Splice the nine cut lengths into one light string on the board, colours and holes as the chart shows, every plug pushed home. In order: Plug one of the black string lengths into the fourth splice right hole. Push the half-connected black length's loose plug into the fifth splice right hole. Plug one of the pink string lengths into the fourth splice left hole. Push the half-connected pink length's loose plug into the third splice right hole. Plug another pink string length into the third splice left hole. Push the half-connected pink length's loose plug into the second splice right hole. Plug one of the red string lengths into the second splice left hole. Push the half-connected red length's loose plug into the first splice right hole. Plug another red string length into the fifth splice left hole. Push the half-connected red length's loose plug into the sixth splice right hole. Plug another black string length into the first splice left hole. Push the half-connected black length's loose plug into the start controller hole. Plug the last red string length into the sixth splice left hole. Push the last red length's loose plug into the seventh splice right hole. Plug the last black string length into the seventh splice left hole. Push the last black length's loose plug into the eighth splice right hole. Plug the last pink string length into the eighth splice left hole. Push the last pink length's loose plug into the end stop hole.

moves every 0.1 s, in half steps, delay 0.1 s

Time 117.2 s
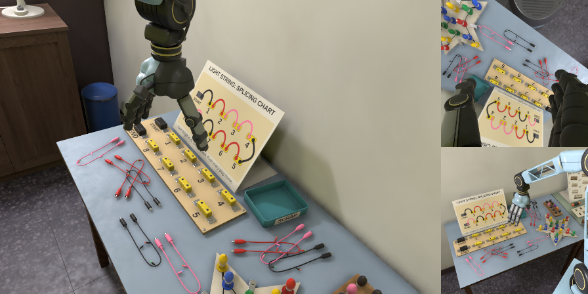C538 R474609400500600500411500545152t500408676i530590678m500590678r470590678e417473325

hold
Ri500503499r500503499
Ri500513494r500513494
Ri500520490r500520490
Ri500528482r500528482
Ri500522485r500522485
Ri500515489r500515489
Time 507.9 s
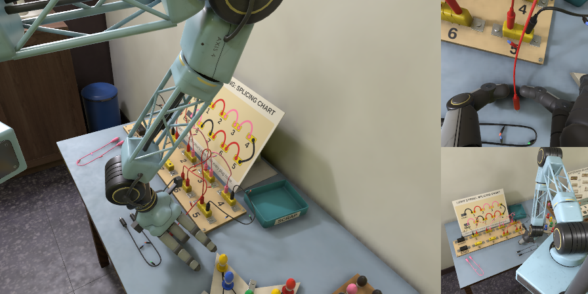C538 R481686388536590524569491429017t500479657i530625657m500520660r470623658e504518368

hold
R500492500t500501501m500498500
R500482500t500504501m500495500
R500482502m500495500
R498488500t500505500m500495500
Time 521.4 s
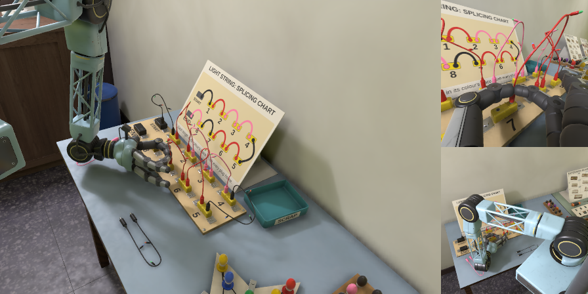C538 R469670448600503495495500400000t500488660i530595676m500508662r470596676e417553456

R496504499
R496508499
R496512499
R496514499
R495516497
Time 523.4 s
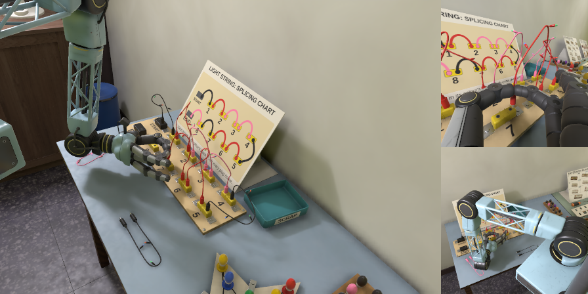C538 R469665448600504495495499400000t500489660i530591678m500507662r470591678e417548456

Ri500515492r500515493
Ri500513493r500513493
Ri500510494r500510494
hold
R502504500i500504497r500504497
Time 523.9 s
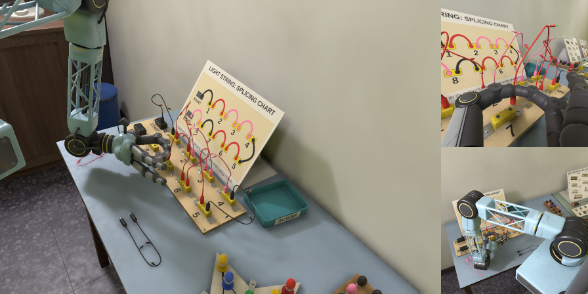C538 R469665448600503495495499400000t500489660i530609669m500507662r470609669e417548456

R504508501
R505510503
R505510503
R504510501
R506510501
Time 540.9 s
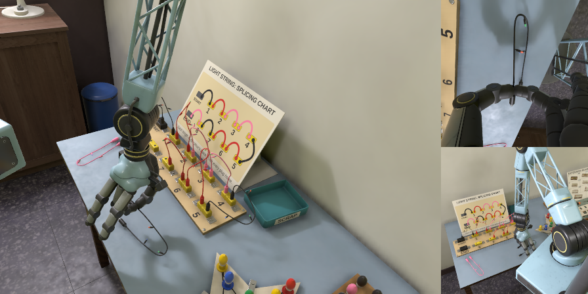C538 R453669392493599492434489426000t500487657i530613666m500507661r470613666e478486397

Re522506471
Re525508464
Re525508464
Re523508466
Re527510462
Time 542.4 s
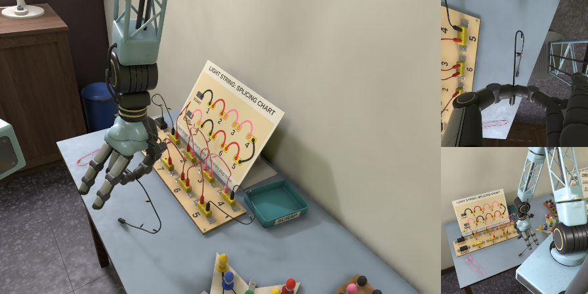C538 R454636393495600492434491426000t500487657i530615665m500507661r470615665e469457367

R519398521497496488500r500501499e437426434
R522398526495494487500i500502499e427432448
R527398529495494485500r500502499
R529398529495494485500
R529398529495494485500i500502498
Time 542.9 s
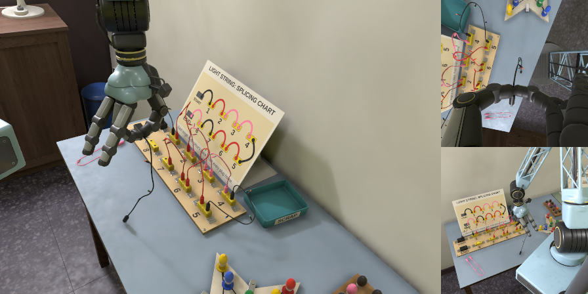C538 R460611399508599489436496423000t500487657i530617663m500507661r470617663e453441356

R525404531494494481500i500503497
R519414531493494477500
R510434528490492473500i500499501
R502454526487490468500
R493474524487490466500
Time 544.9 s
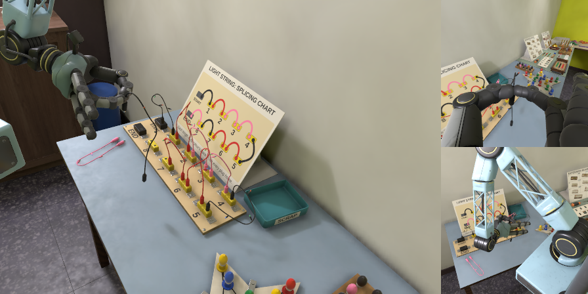C538 R446601411592523469468503405000t500487658i530617663m500507661r470617663e427478432

R463566481492498483500r500499501
R469572488491500488500i500499501r500498501e444604571
R479580496494500491500e433596561
R488582511497500495500i500499500
R499582523i500502498
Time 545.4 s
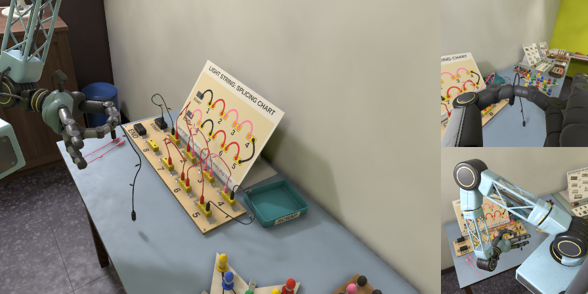C538 R439619409595511469469501405000t500487658i530617664m500507661r470615665e415502448

R509578533i500502498r500501500
R511574543i500500499r500501499
R517568552i500499501
R526560556r500501499e511546506
R538548561e523532501
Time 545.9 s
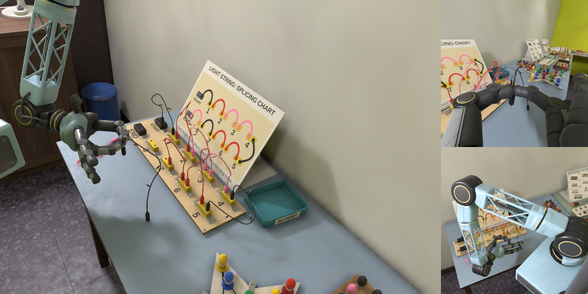C538 R442639420594510468468500405000t500487658i530617663m500507661r470616664e412521455

R545540568
R550534573
R555532574
R555530576
R555530574
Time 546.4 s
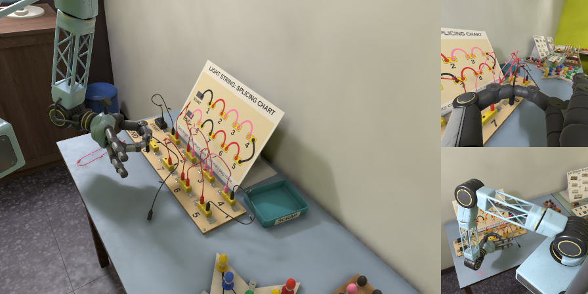C538 R455650439594510468468500405000t500487658i530617664m500507661r470617663e417530455

R549532567
R540536555
R529542539
R519546522
R508536510
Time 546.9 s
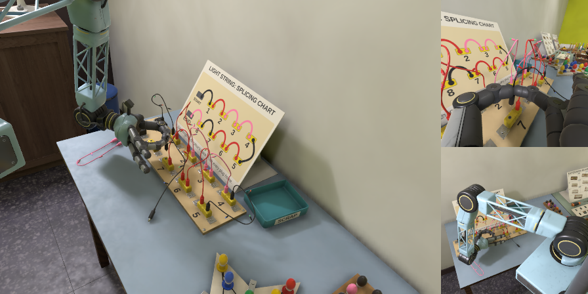C538 R466660454594510468468500405000t500487658i530617664m500507661r470617663e420539455

hold
hold
Rr500499501
Ri500499501r500498502
Ri500498501r500497502
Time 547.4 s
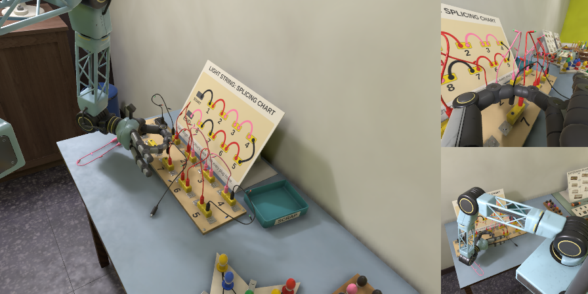C538 R467663455594511469469500405000t500487658i530617664m500507661r470617663e420544455

Rr500497502
hold
Ri500499501r500499501
hold
hold
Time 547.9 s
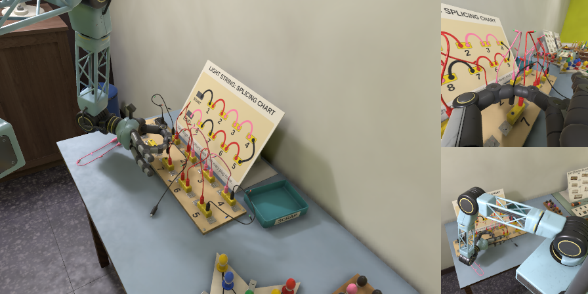C538 R467663455594511469469500405000t500487658i530615665m500507661r470614666e420543455

R496504499
R487506499
R485510497
R489512498
R494508499
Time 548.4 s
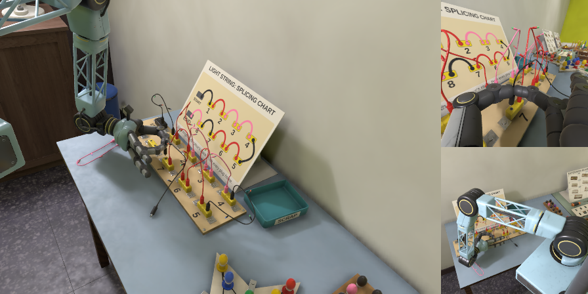C538 R464665455594511469469500405000t500487658i530614666m500507661r470613666e418545455

hold
hold
hold
hold
hold
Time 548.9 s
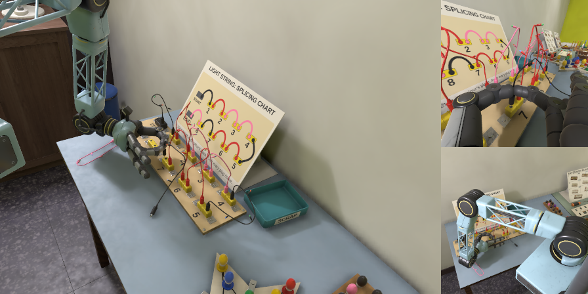C538 R464666455594511469469500405000t500487658i530614666m500507661r470613666e418546456

R500502498
R502506498
R503508497
R506506499
R504504499
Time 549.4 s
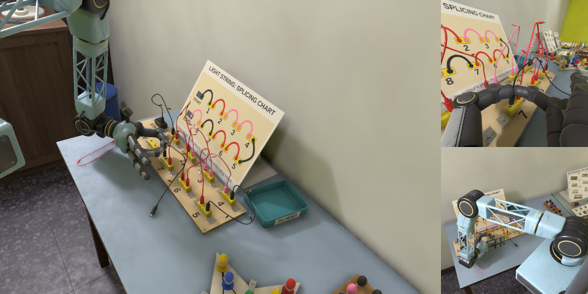C538 R464667454594511469469500405000t500487658i530614666m500507661r470613666e418547455

R504504499
R502506500
hold
R499504504
R499506506
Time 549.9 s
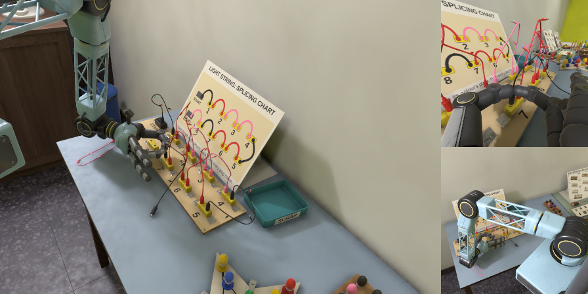C538 R465668454594511469469500405000t500487658i530614666m500507661r470613666e418548455

R499510504
R498512500r500500499
R498512498i500501499r500501499
R500512498t500504498i500500499m500493496
R500514500m500492495r500501500
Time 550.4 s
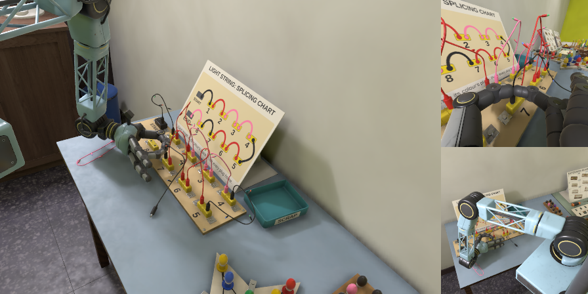C538 R465670455594511469469501405000t500487658i530614666m500506661r470613666e418550455

R500514500t500505497
R498514500t500506496i500500501m500490494r500499501
R498514500t500507496
R498512500i500498502m500489493
R498512498i500499501m500488493
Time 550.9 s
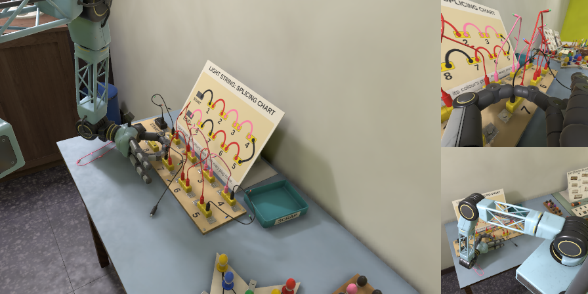C538 R465671455594510469469501405000t500486659i530614666m500507661r470614666e418552455

Rt500508495i500500499m500487492r500499500
Rt500509495i500500499r500499501
R500500500m500486491r500498501
Rt500510494i500497502m500485490r500496502
Ri500496503m500484490r500498501
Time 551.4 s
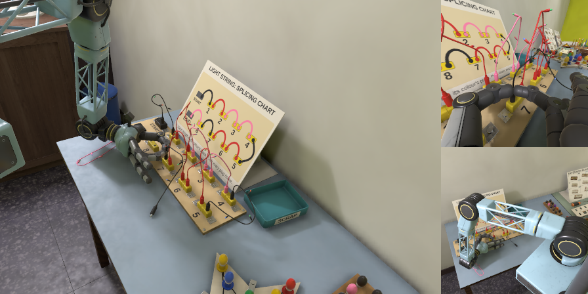C538 R465671455594511469469501405000t500486659i530612666m500507661r470612667e418551455

Ri500496503r500497502
Rt500511493i500496502m500483489
hold
Rt500510494i500500501m500485490
R498502498t500503496i500508495m500496494r500507495
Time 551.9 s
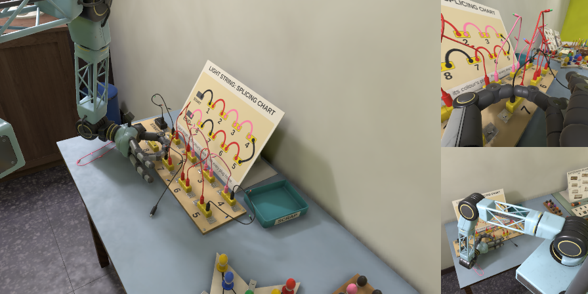C538 R465671455594511469469500405000t500486659i530607670m500507661r470608670e418551455

Rt500495499i500515490m500508498r500514489
Rt500492500i500513490m500512499r500515488
Rt500491501i500511491m500513501r500511491
Rt500492501m500508502r500505496
Rt500496500m500503501r500503498
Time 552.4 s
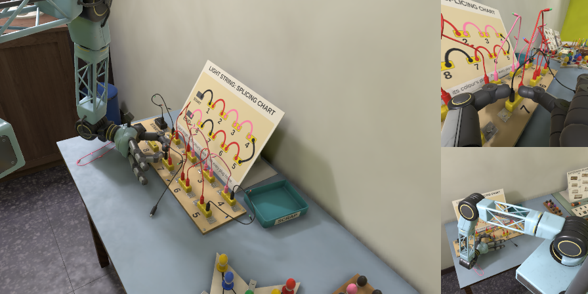C538 R465672455594511469469500405015t500480658i530623659m500518660r470623658e418552455

Rt500499500
Rt500501500
hold
R498496500
R493492504
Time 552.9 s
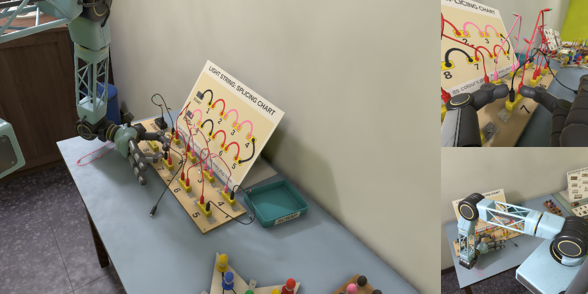C538 R465672455594511469469500405018t500478658i530625657m500520660r470625656e418552455

R481486506500500502500
R468478511501500506500
R454468514503500512500
R444458516506500519500
R437450520510500527500
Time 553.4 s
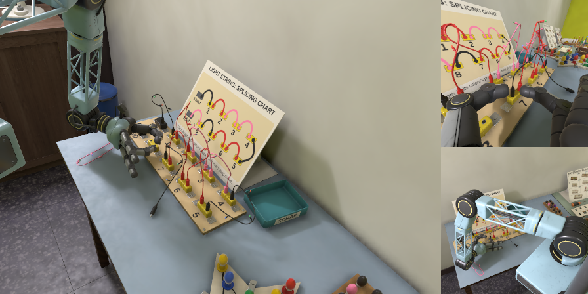C538 R456666458594518470469500405018t500478658i530625657m500520660r470625656e416545456

R435446520508502529500
R448458517507502523500
R475480509
hold
hold
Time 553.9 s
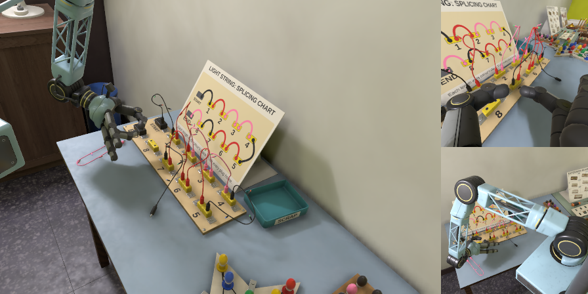C538 R444656462589536471469500405018t500478658i530625657m500520660r470625656e418525454

hold
hold
hold
hold
R507464484495492513500
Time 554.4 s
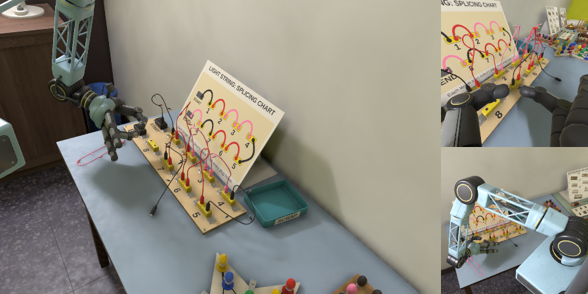C538 R444656462589536471469500405018t500478658i530625657m500520660r470625656e418525454

R514430470487484527500
R520418459486480532500
R522430452485476534500e569376432
R526444447483470536500
R533462436484466538500
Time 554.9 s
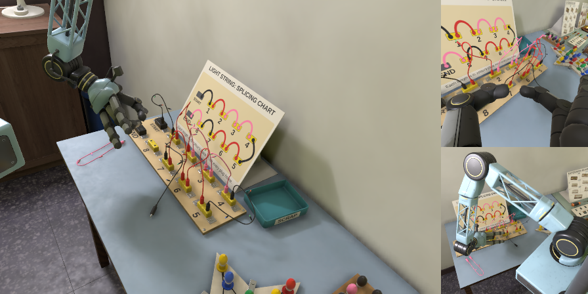C538 R448640453582555482489484402018t500478658i530625657m500520660r470625656e430499443

R537478425486462538500
R538490420485458536500
R538496420489456533500
R537498423493456532500
R534504427494456528500e558448408
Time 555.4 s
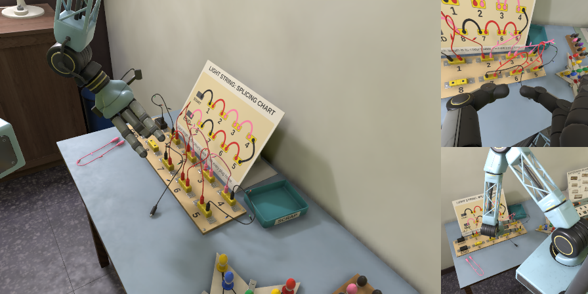C538 R457637433563578502534475409018t500478658i530625657m500520660r470625657e448475419

R531518436497458523500
R527536443498460521500
R524558450500462518500
R522576459503464516500
R518592468505470513500
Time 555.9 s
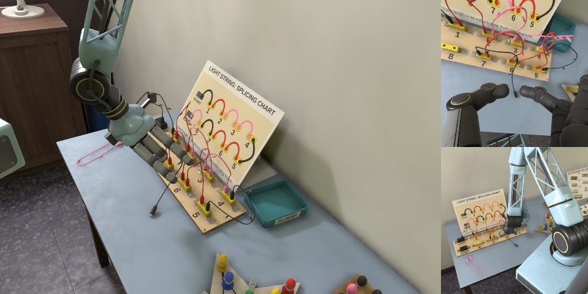C538 R464646417542589520570483431018t500478658i530625657m500520660r470625657e467473398

R515598474504476509500
R510596481503482505500
R508584490503488503500
R505550495502494502500
hold
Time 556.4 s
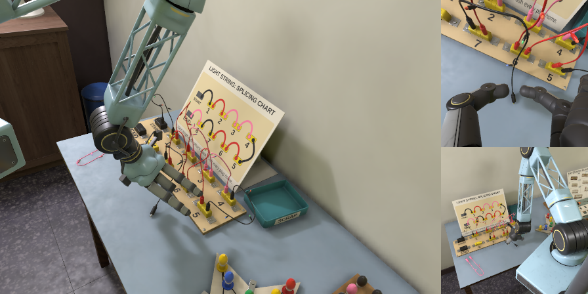C538 R466670412531591529583490445018t500478658i530625657m500520660r470625657e489499390

hold
hold
hold
hold
hold
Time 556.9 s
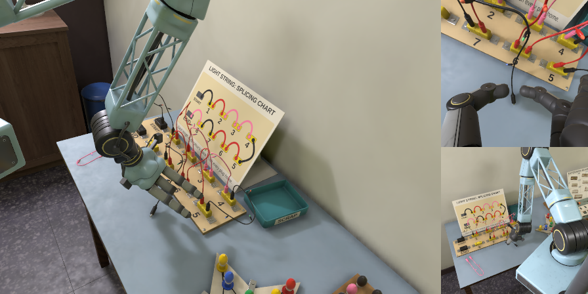C538 R466671412531590530583490445018t500478658i530625657m500520660r470625657e490501390

R499518494
R496538489502500502500
R496544491
R496538493
R498532498
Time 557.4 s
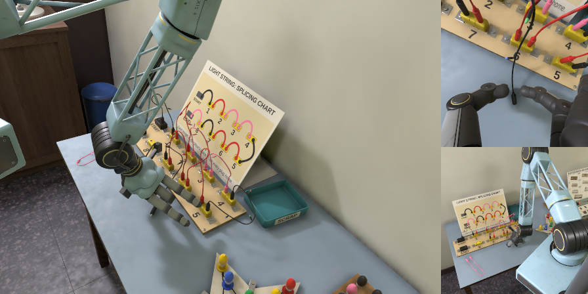C538 R466678410530590531583491445018t500478658i530625657m500520660r470625657e494509389

R500526498
hold
R500504500
hold
R500500500
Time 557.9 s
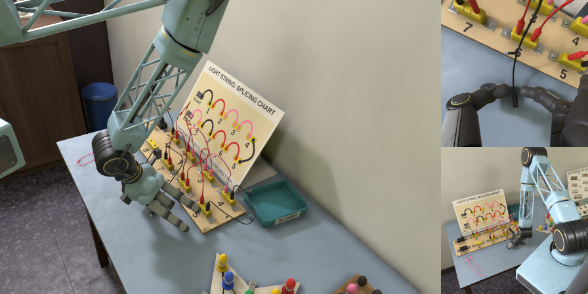C538 R466682410530590531583491445018t500478658i530625657m500520660r470625657e495516390

hold
hold
hold
Rt500503500m500496500
Rt500505500m500495500
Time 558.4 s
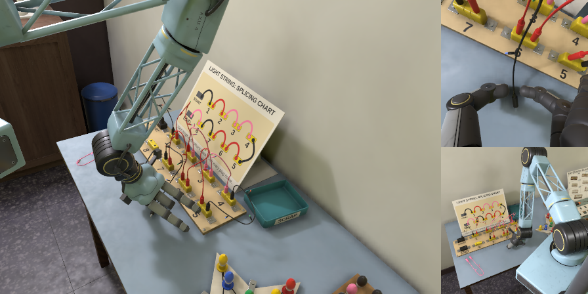C538 R466682410530590531583491445018t500478658i530625657m500520660r470625657e495516390

Rm500495500
Rt500504500m500495500
Rt500504500m500495500
Rm500495500
Rt500504500m500494500
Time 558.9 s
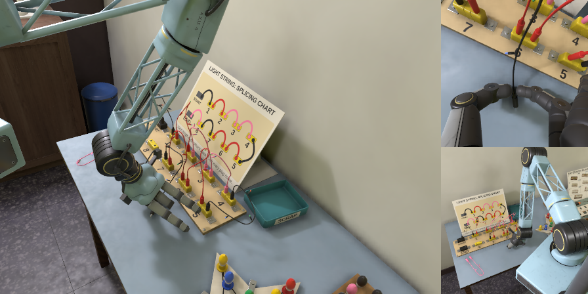C538 R466682410530590531583491445005t500484658i530625657m500512660r470625657e495516390

Rt500504500
Rt500505500
Rt500505499m500495499
Rt500505499m500494499
Rt500506499
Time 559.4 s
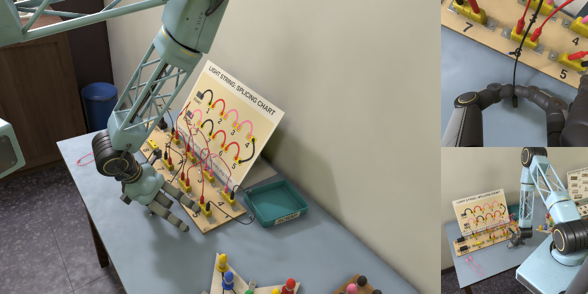C538 R466682410530590531583491445000t500488659i530625657m500508661r470625657e495516390

Rt500504497i500499501m500493495r500498501
Rt500511492i500494505m500482487r500494505
Rt500517487i500493506m500473479r500493506
Rt500519486i500493506m500471478r500492506
Ri500492506r500492506
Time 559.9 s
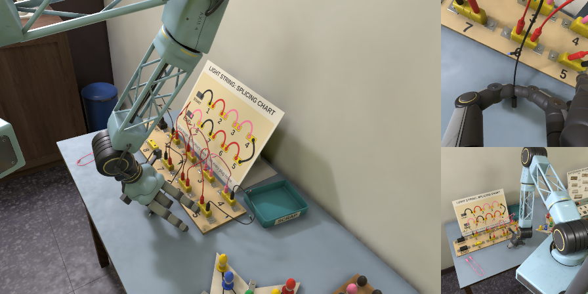C538 R466682410530590531583491445000t500489659i530620661m500507661r470619661e495516390

Ri500492506r500492506
Ri500492506r500492505
Ri500492505r500492505
Ri500492505r500492505
R500494500i500493504r500492505
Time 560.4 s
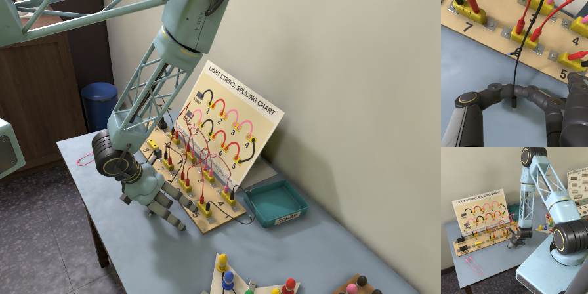C538 R466682410530590531583491445000t500489659i530608670m500507661r470607670e495516390

R500482500i500493504r500492505
R500466500i500494503r500492504
R498454500i500495502
R500440500i500496502
R500430500i500496502r500497501
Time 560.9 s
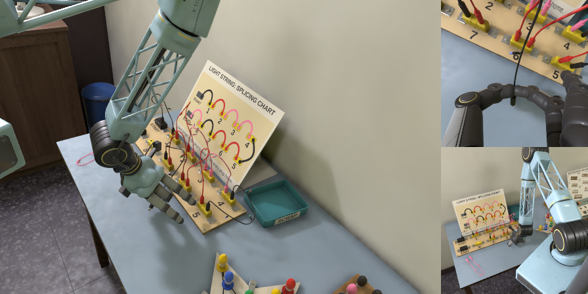C538 R466674410530590531583491445000t500489659i530599675m500507661r470597676e493508389

R500444500i500496502
R500474500i500497501
hold
hold
hold
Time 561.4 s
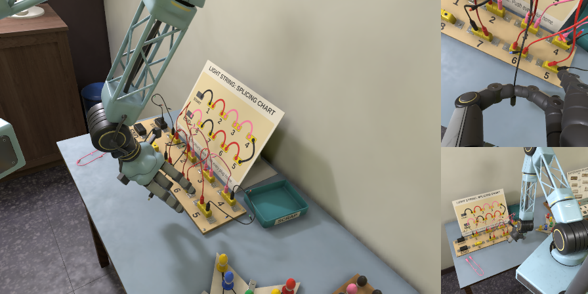C538 R466665410530590531583491445000t500489659i530594676m500507661r470594676e489496386

hold
hold
hold
hold
hold
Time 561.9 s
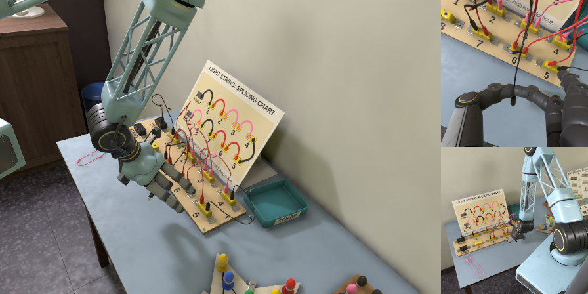C538 R466665410530590531583491445000t500489659i530594676m500507661r470594676e490496386

hold
R494460518500512490500
R490422539500526482500
R483414553501532475500
R484428559504532472500
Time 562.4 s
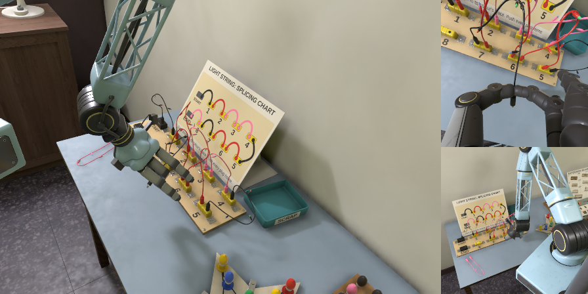C538 R465654415541587527574485435000t500489659i530594676m500507661r470594676e482489393

R486448568507534468500e431500588
R482466579509536465500e435532598
R478484589510536463500
R477496595514536460500
R476502597517536457500
